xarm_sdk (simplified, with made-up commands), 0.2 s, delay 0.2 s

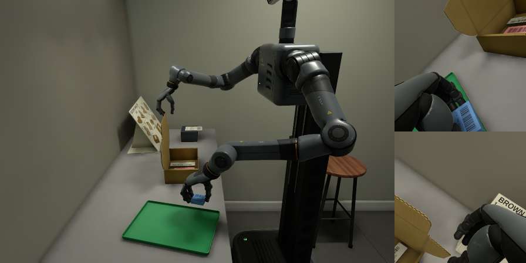R 595 -199 1090, -20 13 -97, 98 -2 -20, 29, tips 17 24 123, 26 69 125, 6 70 124, -15 70 121. L 461 310 895, 0 -4 -100, -93 37 -1, 46, tips 17 -9 123, 26 -71 125, 6 -72 124, -15 -72 121. Base. Camera 490 1115 1462, -4 -94 -35, -100 5 -2
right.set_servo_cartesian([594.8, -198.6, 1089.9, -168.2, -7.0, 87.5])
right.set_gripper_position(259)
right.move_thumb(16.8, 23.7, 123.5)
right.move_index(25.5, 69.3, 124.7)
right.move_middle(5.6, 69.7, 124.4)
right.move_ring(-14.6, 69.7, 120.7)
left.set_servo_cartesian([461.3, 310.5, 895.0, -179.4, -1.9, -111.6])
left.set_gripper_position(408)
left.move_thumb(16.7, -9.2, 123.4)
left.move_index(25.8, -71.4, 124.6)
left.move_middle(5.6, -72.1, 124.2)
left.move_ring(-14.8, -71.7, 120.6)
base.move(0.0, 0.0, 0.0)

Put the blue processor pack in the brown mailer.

right.set_servo_cartesian([595.4, -198.7, 1089.5, -168.1, -7.0, 87.5])
right.set_gripper_position(260)
right.move_thumb(17.0, 23.5, 123.7)
right.move_index(25.6, 69.2, 124.8)
right.move_middle(5.6, 69.8, 124.2)
right.move_ring(-14.9, 69.5, 120.6)
left.set_servo_cartesian([475.9, 266.1, 933.4, -179.5, -1.3, -129.3])
left.set_gripper_position(280)
left.move_thumb(17.7, -24.5, 122.5)
left.move_index(24.8, -62.8, 122.8)
left.move_middle(5.6, -67.7, 123.1)
left.move_ring(-14.8, -69.9, 120.2)
base.move(0.1, 0.0, 0.0)
